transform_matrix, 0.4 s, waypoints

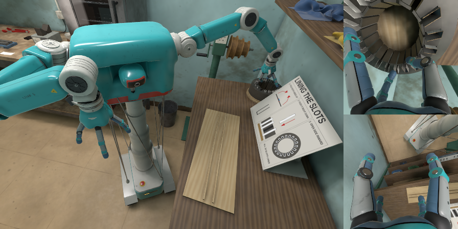R 401 -124 1185, 0 0 -100, 0 100 0, 126, tips 0 -73 123, 72 0 123, 0 72 123, -72 0 123. L 56 865 1001, -8 24 -97, 16 -95 -25, 33, tips 0 23 123, 96 0 108, 0 -23 123, -96 0 108. Base. Camera 767 -35 1605, -66 24 -71, 31 95 3
right matrix: -1.000 0.000 -0.003 0.401 0.000 1.000 -0.003 -0.124 0.003 -0.003 -1.000 1.185; gripper: 0.126; thumb: 0.000 -0.073 0.123; index: 0.072 0.000 0.123; middle: 0.000 0.072 0.123; ring: -0.072 0.000 0.123
left matrix: 0.983 0.161 -0.084 0.056 0.177 -0.954 0.242 0.865 -0.041 -0.253 -0.967 1.001; gripper: 0.033; thumb: 0.000 0.023 0.123; index: 0.096 0.000 0.108; middle: 0.000 -0.023 0.123; ring: -0.096 0.000 0.108
base: 0.000 0.000 0.000

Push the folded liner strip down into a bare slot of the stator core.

right matrix: -1.000 0.000 -0.004 0.401 0.000 1.000 -0.002 -0.124 0.004 -0.002 -1.000 1.185
left matrix: 0.983 0.161 -0.084 0.049 0.177 -0.954 0.242 0.864 -0.041 -0.253 -0.967 1.000; middle: 0.000 -0.023 0.124; ring: -0.096 0.000 0.109
